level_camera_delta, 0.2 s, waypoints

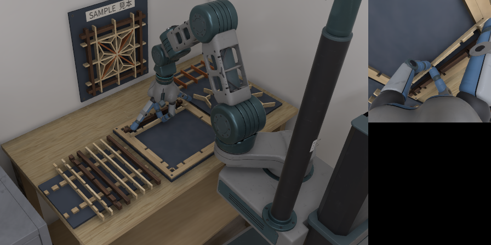R -36 924 1136, -3 100 2, -69 -4 73, 1, tips 0 -9 158, 129 0 133, 0 11 158, -129 0 133. Base. Camera 1759, 3 64 77, 100 -5 0

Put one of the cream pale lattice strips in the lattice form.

R500500500500500500499t500492500i500500500m500504500r500500500 B500500500
